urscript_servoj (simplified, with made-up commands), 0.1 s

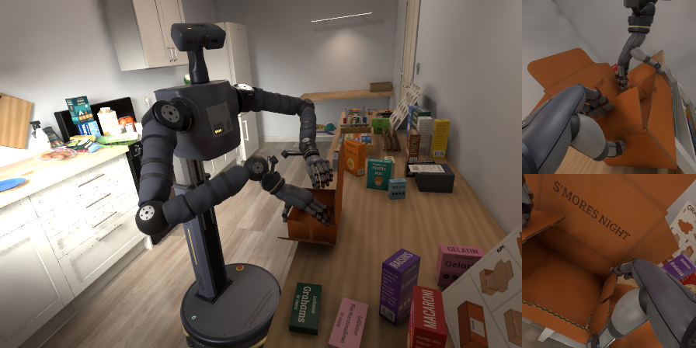R joints 29 42 -40 118 29 -69 41, 523 -149 934, 10 13 -99, 97 22 13, 96, tips 15 -18 120, 21 110 123, 4 113 122, -13 113 118, -28 110 98. L joints 64 54 -98 117 -38 -15 104, 485 45 951, 37 -49 -79, -47 64 -61, 55, tips 15 -12 125, 21 -84 126, 4 -82 125, -13 -82 122, -28 -84 109. Torso joints 743. Base. Camera 842 -834 1401, -52 77 -38, 85 52 -10
right: servoj([0.5070, 0.7262, -0.7052, 2.0666, 0.5108, -1.2116, 0.7102])
right: rq_move(0)
right: set_thumb([0.015, -0.018, 0.120])
right: set_index([0.021, 0.110, 0.123])
right: set_middle([0.004, 0.113, 0.122])
right: set_ring([-0.013, 0.113, 0.118])
right: set_little([-0.028, 0.110, 0.098])
left: servoj([1.1086, 0.9416, -1.7166, 2.0391, -0.6705, -0.2618, 1.8160])
left: rq_move(108)
left: set_thumb([0.015, -0.012, 0.125])
left: set_index([0.021, -0.084, 0.126])
left: set_middle([0.004, -0.082, 0.125])
left: set_ring([-0.013, -0.082, 0.122])
left: set_little([-0.028, -0.084, 0.109])
set_torso([0.743])
set_base([0.000, 0.000, 0.0000])

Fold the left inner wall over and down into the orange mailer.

right: servoj([0.5148, 0.7202, -0.7107, 2.0452, 0.5325, -1.2190, 0.7007])
right: set_thumb([0.014, -0.017, 0.120])
right: set_index([0.021, 0.113, 0.121])
right: set_middle([0.004, 0.109, 0.124])
right: set_ring([-0.013, 0.112, 0.119])
right: set_little([-0.028, 0.111, 0.098])
left: servoj([1.3905, 0.8661, -1.9566, 1.9734, -0.4517, -0.1570, 1.7482])
left: set_index([0.021, -0.082, 0.126])
set_base([0.000, 0.000, 0.0002])
